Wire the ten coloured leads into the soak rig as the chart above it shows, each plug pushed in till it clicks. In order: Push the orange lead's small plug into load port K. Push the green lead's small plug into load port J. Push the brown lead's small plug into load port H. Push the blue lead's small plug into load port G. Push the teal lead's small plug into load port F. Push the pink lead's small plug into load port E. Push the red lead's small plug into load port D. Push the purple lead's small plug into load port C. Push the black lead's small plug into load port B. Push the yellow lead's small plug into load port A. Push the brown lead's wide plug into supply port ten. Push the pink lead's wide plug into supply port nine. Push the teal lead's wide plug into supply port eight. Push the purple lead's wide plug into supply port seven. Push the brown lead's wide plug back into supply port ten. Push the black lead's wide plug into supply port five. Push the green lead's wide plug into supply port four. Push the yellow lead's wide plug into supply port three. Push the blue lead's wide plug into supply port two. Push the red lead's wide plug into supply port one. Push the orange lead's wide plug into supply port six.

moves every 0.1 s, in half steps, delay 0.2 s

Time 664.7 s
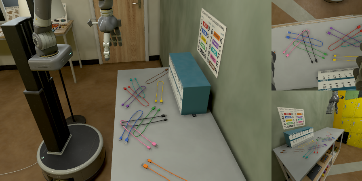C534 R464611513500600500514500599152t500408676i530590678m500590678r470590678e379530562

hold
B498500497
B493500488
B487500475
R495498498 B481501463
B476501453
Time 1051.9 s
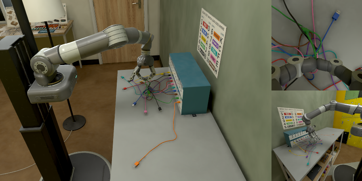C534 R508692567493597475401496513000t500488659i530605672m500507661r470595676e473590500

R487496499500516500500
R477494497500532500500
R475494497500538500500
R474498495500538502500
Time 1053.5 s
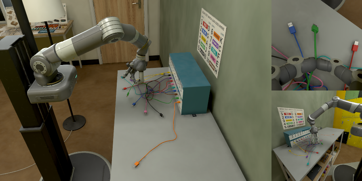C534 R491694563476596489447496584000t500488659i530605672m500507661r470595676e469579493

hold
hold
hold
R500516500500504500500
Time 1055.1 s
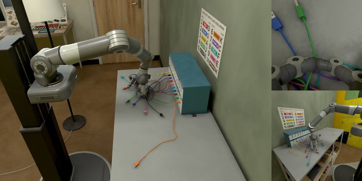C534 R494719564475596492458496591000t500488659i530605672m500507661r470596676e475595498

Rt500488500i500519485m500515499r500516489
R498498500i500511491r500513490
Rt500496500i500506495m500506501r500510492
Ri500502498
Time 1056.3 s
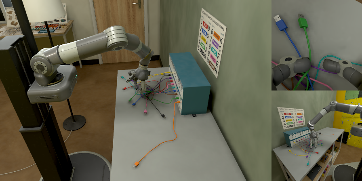C534 R494710564475597492458497591018t500478658i530622660m500520660r470624657e473590496

Rt500505498i500501499m500492497r500498502
R500500500t500500502i500506495m500502503r500506495
Rt500501500i500504496m500498500r500505496
R502500502500504500500t500499502i500505496m500504503r500504496
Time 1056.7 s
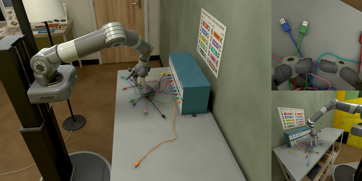C534 R494705564475597492458497591007t500482656i530619662m500513657r470619662e472586495

R512500516500514500500t500499501i500504496
R521502532500526500500
R525504540500532500500
R527506541500532500500i500505496
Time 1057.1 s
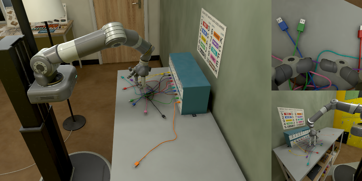C534 R496704567475597494465497594011t500482658i530621660m500516660r470624657e472586496

R527506541502534500500e507522523
R527506541502534500500i500503497
R527508541500534500500
R528510543500534500500
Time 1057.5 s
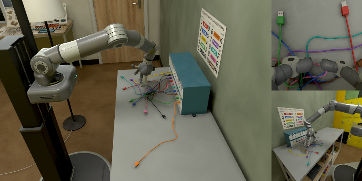C534 R502706576474596501491496600012t500481658i530625657m500516660r470625657e473590503

R528512543502532498500
R525514540502532498500
R518512529502524498500e499508525
R509508514502510498500e497498515
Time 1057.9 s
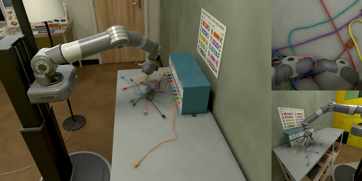C534 R508708586475596507517497599012t500481658i530625656m500516660r470625657e474594510

R502502502
R500498498502500500500
hold
hold
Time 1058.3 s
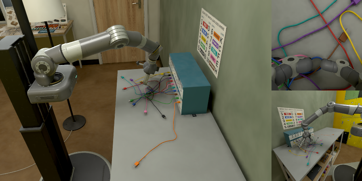C534 R510710589476597510525496597012t500481658i530625656m500516660r470625657e473595514

R501512516500496498500t500496500m500504500
R502524530497492497500
R502532536495490497500t500497500m500503500
R504530536497490495500
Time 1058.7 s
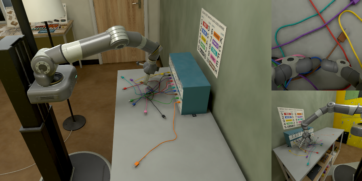C534 R510711591477597510523496597015t500480658i530625656m500518660r470625657e474596514

R503530534497490495500
R503528532497490495500
R501528522
R500526508
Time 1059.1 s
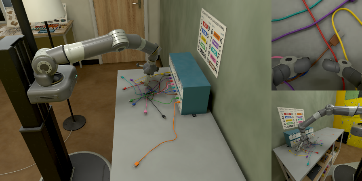C534 R511718599479598505515498599019t500478658i530625656m500520660r470625657e473604525

R502518498
R502510498
R500506500
hold
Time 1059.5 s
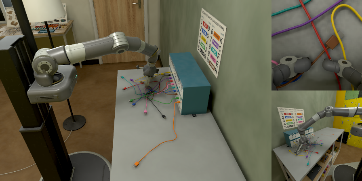C534 R511723600479598504513499599019t500478658i530625656m500520660r470625657e472609529

hold
Rt500505500m500495500
hold
Rm500495500
Rt500504500m500495500
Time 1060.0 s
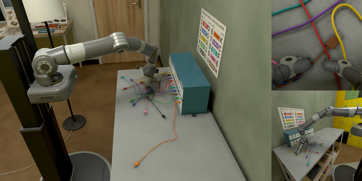C534 R511723600480598504513498599017t500479657i530625656m500519660r470625657e472609529

Rt500503501
Rm500495500
Rt500503500m500495500
Rt500503500m500495500
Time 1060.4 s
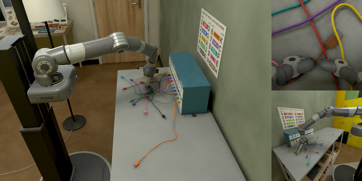C534 R511723601480598504513498599006t500484657i530625656m500514660r470625657e472609529

Rt500504500m500495500
Rt500504500m500495500
R498500498t500504500m500495500
R498496498t500504500m500498500
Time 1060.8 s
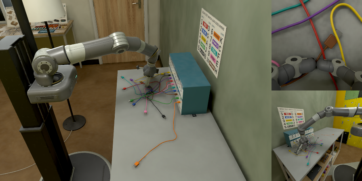C534 R511723601480598504513498599000t500487658i530625656m500509660r470625657e472609529

R500490498t500505500m500500499
R500482500
R500482500t500505499
Rt500502497i500499501m500493496r500499501
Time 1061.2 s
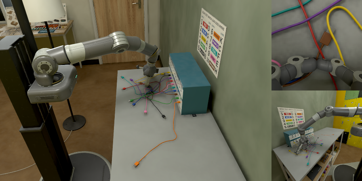C534 R511722600480598504513498599000t500490659i530625656m500509661r470625657e472608528

R500498500t500507494i500493506m500483490r500494505
Rt500512491m500476484r500493506
Rt500514490i500493506m500475482r500492506
Ri500492506m500475482r500492506
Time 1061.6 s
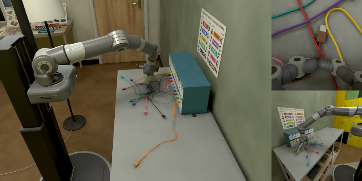C534 R511720600480598504513498599000t500491658i530624658m500509661r470623658e472606528

Rt500515489i500492506r500492506
Ri500492506r500492505
Ri500492505r500492505
Ri500492505r500492505
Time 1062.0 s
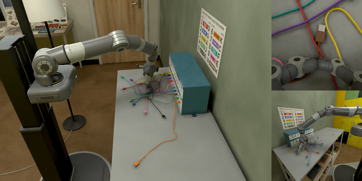C534 R511720600480598504513499599000t500491658i530614666m500509661r470613666e472606528

R500496498501498496500i500493504r500492505
R501488496501490485500i500493504r500492505
R505480493499484476500i500494503r500492504
R505476493500482471500
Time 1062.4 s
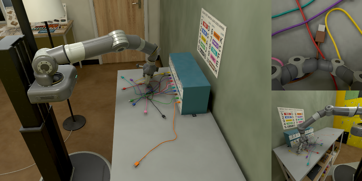C534 R511720600481598504513498599000t500491658i530605672m500509661r470604672e472605528

R504476491500482469500i500497501
R505476487500482469500i500497501r500498501
R505476487502480471500i500496501
R507478484504480472500
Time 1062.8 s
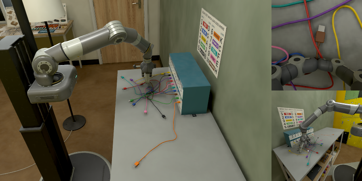C534 R513715599501600503499497600000t500491658i530598675m500509661r470596676e469591526

R508478478505480474500r500499500e467430507
R505476468505478476500e458426515
R500474463504478479500e457432511
R497478458502478483500e460440506
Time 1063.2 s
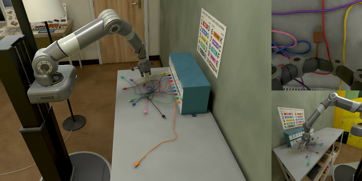C534 R515710595521597507483496599000t500491658i530594676m500509661r470595676e464577526

R497480456503480487500e464450504
R495484458503482493500e469460500
R493486467501486496500
R496492482
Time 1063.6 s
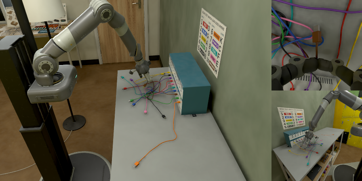C534 R515705586533593515466497594000t500491658i530594676m500509661r470594676e455563528

hold
hold
hold
hold
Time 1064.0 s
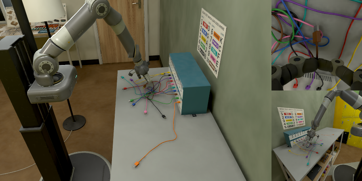C534 R514703582533593518460497592000t500491658i530594676m500509661r470594676e452559528

R498500500500500502500
R487504497496504509500
R476506491493508516500
R465508489491510524500
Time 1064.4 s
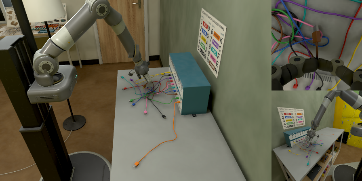C534 R514703582533593518461496592000t500491658i530594676m500509661r470594676e452559527

R455510489490512529500
R453512490492514528500
R453516492492514528500
R453520492492512528500
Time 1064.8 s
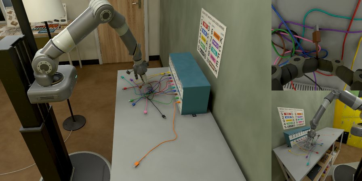C534 R506705579518598509468497595000t500491658i530594676m500509661r470594676e458563519

R455526491494512528500
R458530493495512524500
R462534494496510519500
R468538495498510517500
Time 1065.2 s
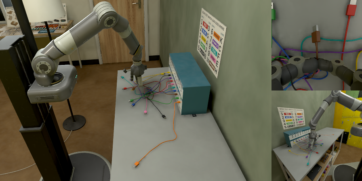C534 R495710577498600503479497598000t500491658i530594676m500509661r470594676e462569516

R477540497499510515500
R487536497500506510500
R493530497499504506500i500501500
R496520499t500508493i500508497m500483488r500507497
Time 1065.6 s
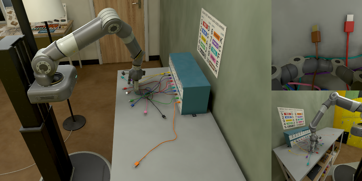C534 R488718576486599502487497599000t500491658i530594676m500509661r470594676e466577516

Rt500496497i500520489m500499495r500515492
Rt500488500i500526483m500510499r500520488
Rt500487501i500522485m500512500r500518488
R498502500494500501500m500512502r500516487
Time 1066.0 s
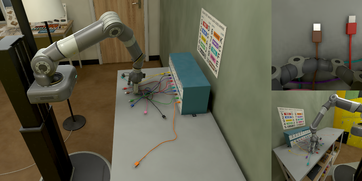C534 R487721576483599505489493599000t500490657i530603672m500509660r470603672e468579514

Rm500505501r500514488
R500500500t500498500m500501500r500507495
R500498500r500501500
R500492500r500497503
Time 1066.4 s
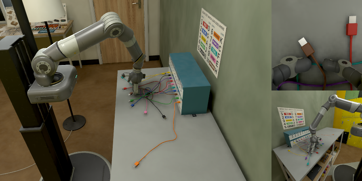C534 R487722576483598502489496599019t500478658i530624657m500520660r470624656e468580516

R498484500t500504500m500496500
R492476500497500505500t500504499i500499501m500495498r500497502
R485472499496500511500t500503500i500501500m500497500r500500501
R489482498t500503499i500498502m500495498r500498502
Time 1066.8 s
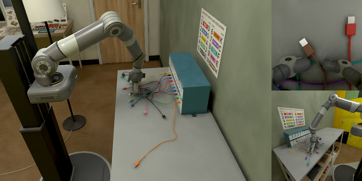C534 R486720576483598502489496599018t500478658i530624657m500520660r470625657e467579516

R496494499498500502500t500501501i500500499m500500501r500501499
R498500500t500502499i500499501m500496498r500499501
Rt500499500i500503497m500502501r500501499
Rr500501499
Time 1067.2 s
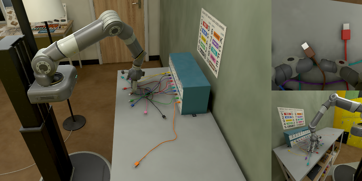C534 R484716576478598500489498599010t500481658i530622659m500515659r470623658e467578515

hold
R502500500500492500500
R507500503498478502500i500504496
R509500504498470502500
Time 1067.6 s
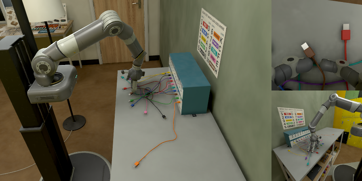C534 R484716576478598500489498599012t500481658i530622659m500516660r470624657e467578516

R507500503500468502500e510522498
R506500501500468502500e514528489
R509500502498468500500e512528491
R507500505498468500500
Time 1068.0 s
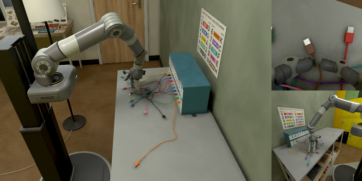C534 R486716577477597495469498595012t500481657i530622659m500516660r470624657e469582516

R505500505498468502500
R507500503500468502500
R507500503500468500500
R507500503498476500500
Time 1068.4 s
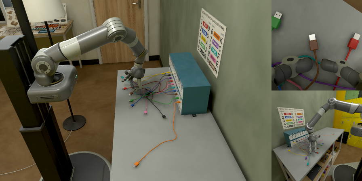C534 R487716577478597488446498584012t500481657i530622659m500516660r470624657e471587516

R502500502498490500500
R500500500500498500500
hold
hold
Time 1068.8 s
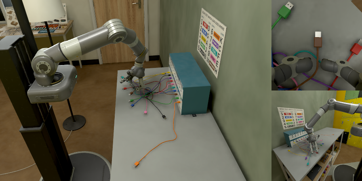C534 R489716578479597484433498574012t500481657i530622659m500516660r470624657e471589518

R486504491502498498500t500498500m500503500
R473510481503498495500
R468510476505496495500
R471510480505496495500
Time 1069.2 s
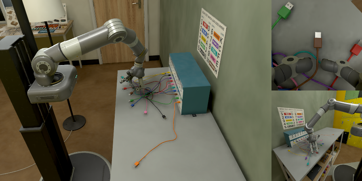C534 R487717577480597484432498573013t500480657i530622659m500517660r470624657e471588517

R483514487
R493518495
R500516500
R502512500
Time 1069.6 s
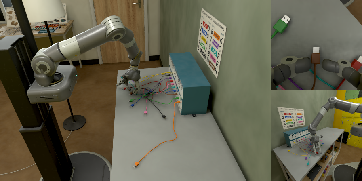C534 R482720573484598487430499572017t500479658i530622659m500519660r470624657e470584514

hold
hold
R500500500t500505500i500503498m500496500
Rt500506500m500495500
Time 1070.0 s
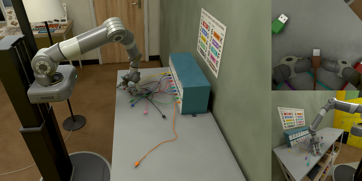C534 R482722573484598487430498572017t500479658i530622659m500519660r470624657e471586514

Rm500495500
Rt500500499m500498499
Rt500501498i500497503m500495496r500497503
Rt500504497i500493506m500491495r500494505
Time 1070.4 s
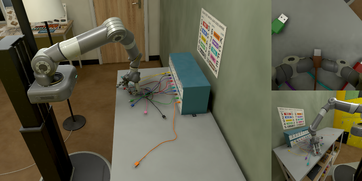C534 R482722573484598487430498572012t500482658i530624657m500517661r470624657e471586514

Rt500505497m500491495r500493506
Rt500506497i500492506r500492506
Rt500505498i500492506m500494498r500492506
Rt500503499i500492506m500497499r500492506
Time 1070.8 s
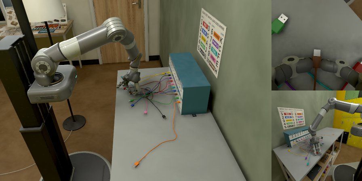C534 R482722573484598487430498572010t500482657i530619662m500515659r470620661e471586514

Ri500493505r500492506
R500500498t500503499i500497502m500495498r500492505
R495492497500504500500
R489486494500508498500t500504498i500498501m500493497r500492505
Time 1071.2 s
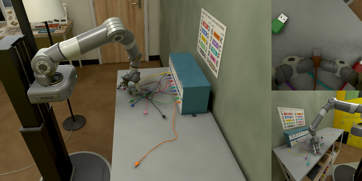C534 R482722573484598487430498572010t500482657i530610669m500515659r470616664e471586514

R476488491498514498500t500505498i500497502m500492497r500493504
R463494490498518500500t500506497i500495503m500492496r500494504e494482493
R463502490500518500500i500495503m500491496r500494504
R469508488500516500500t500507497i500496502r500494504
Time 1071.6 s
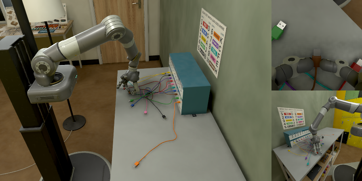C534 R479720571483598488435498576009t500482658i530607670m500515660r470608669e469582513

R477512491500514502500i500496502r500492504
R482514494498508502500t500505498m500493497r500494503
R489512494496502501500t500501499i500501500m500497499r500498501
Rt500499500i500502499m500501500r500501500
